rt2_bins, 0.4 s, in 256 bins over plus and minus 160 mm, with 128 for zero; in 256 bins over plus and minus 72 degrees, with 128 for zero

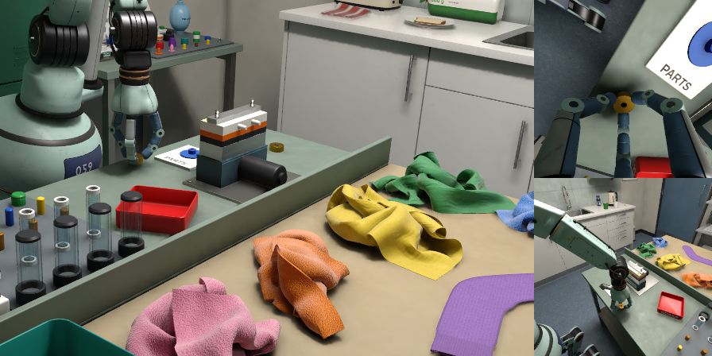R 329 -225 30, 1 0 -100, 99 -12 1, 26, tips 0 -20 145, 19 11 146, -18 11 146. Base. Camera 1171 -1480 570, -37 86 -36, 91 42 6

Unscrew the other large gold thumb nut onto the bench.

0 127 128 118 128 128 125 236 128 128 128 128 128 128 128 128 128 128 128 128
